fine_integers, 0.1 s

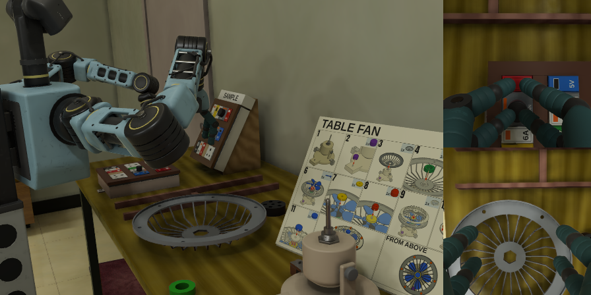R 304 -283 212, 7 25 -97, 96 -26 0, 77, tips 19 -47 131, 19 47 131, -19 48 132, -19 -47 131. L 419 53 106, -11 -39 -91, -96 27 0, 3, tips 19 10 131, 19 -9 131, -19 -9 131, -19 10 130. Base. Camera -400 -1302 481, 60 77 -23, 78 -63 -6
30368,-28344,21193,-23590,-17996,-3114,7745,1872,-4669,13132,1857,4696,13144,-1857,4764,13152,-1857,-4707,13096,41917,5323,10643,16858,-22148,3572,295,1878,975,13079,1857,-940,13052,-1857,-931,13055,-1857,965,13045,0,0,0

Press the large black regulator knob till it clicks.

30371,-28339,21188,-23601,-17999,-3141,7802,1871,-4686,13131,1857,4753,13137,-1857,4810,13175,-1857,-4759,13053,41931,5307,9997,16858,-22148,3582,279,1878,960,13133,1857,-968,13103,-1857,-961,13106,-1857,992,13095,1,2,-3
